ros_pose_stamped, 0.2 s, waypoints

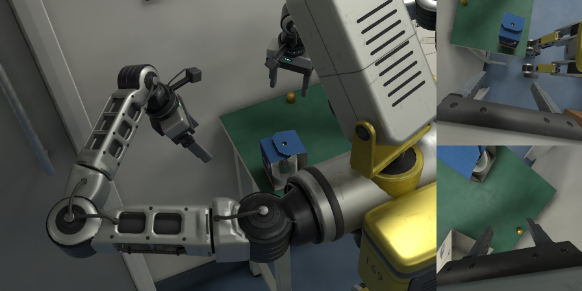R 510 -62 146, 10 5 -99, 73 67 11, 71. L 371 223 223, -4 -42 -91, -100 9 0, 96. Base. Camera -425 404 1024, 68 -19 -71, -38 -92 -12
right_pose: {position: {x: 0.5103, y: -0.0616, z: 0.1461}, orientation: {x: 0.402, y: 0.914, z: 0.042, w: 0.036}}
right_gripper: {position: 0.0714}
left_pose: {position: {x: 0.3706, y: 0.2232, z: 0.2234}, orientation: {x: 0.657, y: -0.722, z: 0.146, w: 0.158}}
left_gripper: {position: 0.0963}
base: {forward: 0.0000, left: 0.0000, turn_left: 0.000}

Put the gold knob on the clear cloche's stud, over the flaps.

right_pose: {position: {x: 0.5334, y: -0.0763, z: 0.1320}, orientation: {x: 0.328, y: 0.943, z: 0.037, w: 0.050}}
right_gripper: {position: 0.0684}
left_pose: {position: {x: 0.3708, y: 0.2231, z: 0.2233}, orientation: {x: 0.657, y: -0.722, z: 0.146, w: 0.158}}
left_gripper: {position: 0.0969}
base: {forward: -0.0001, left: 0.0000, turn_left: 0.000}
